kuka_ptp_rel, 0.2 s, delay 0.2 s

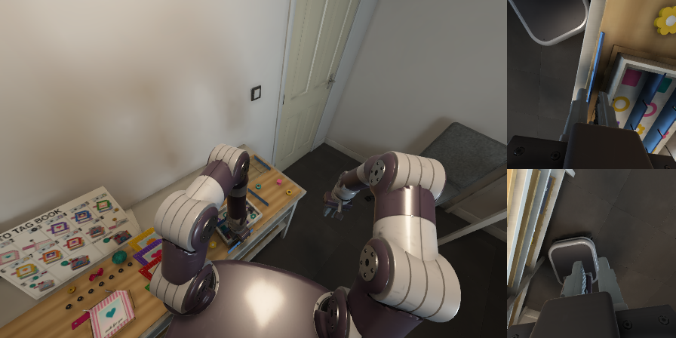R joints 6 23 35 92 1 30 -7, 443 -230 1022, 0 0 -100, 0 -100 0, 20. L joints -11 30 48 110 1 -8 157, 299 141 900, 1 0 -100, 55 83 0, 14. Torso joints 837. Base. Camera 19 16 1711, 65 14 -74, 21 -98 0

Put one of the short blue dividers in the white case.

R: PTP_REL {A1 0.01, A2 -0.10, A3 0.04, A4 0.11, A5 0.01, A6 -0.08, A7 -0.02}
L: PTP_REL {A1 -0.18, A2 1.82, A3 0.50, A4 -1.47, A5 0.01, A6 -0.87, A7 0.17}
